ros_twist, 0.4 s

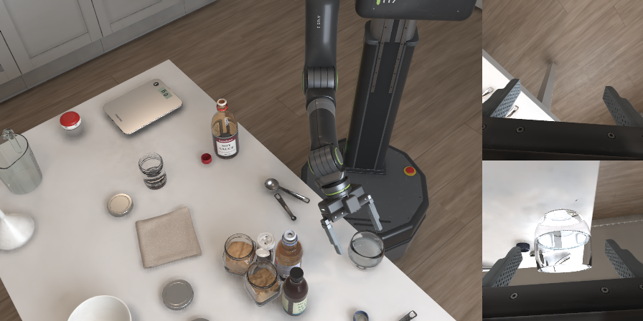R 605 -103 71, 54 45 -71, -64 77 0, 110. L 641 235 195, 0 0 -100, 0 100 0, 110. Camera 1276 -253 1168, -62 -12 -77, -13 99 -5

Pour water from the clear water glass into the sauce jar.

right_twist: {linear: {x: 0.052, y: 0.044, z: -0.074}, angular: {x: 0.00, y: 0.01, z: 0.00}}
right_gripper: {position: 0.110}
left_twist: {linear: {x: 0.000, y: 0.000, z: 0.000}, angular: {x: 0.00, y: 0.00, z: 0.00}}
left_gripper: {position: 0.110}
